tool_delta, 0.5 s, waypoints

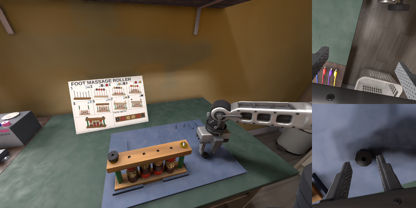R 223 427 323, 0 100 -1, 100 0 6, 41. L -366 200 -6, 0 100 0, 29 0 -96, 110. Base. Camera 1217, 0 51 86, 100 0 0

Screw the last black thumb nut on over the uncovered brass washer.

R501500528500500500500 L500500500 B500500500
